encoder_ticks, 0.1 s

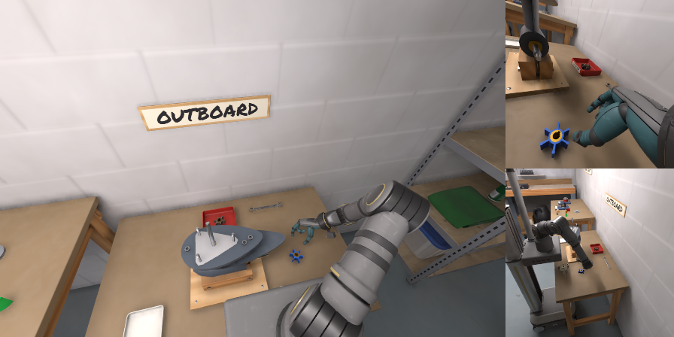R joints 57 58 15 100 35 51 -105, 366 -123 80, -29 37 -88, 78 62 1, 26, tips 13 12 105, 13 66 105, 5 36 63. Torso joints 574. Base. Head -12 44. Camera 20 141 850, 70 -15 -69, -21 -98 0
2696,2708,2224,3190,2451,2629,857,26,13,12,105,13,66,105,5,36,63,574,0,0,2048,1912,2549

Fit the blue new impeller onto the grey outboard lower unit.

2718,2710,2210,3186,2445,2643,849,27,12,12,105,13,67,105,5,36,63,574,0,0,2048,1913,2548
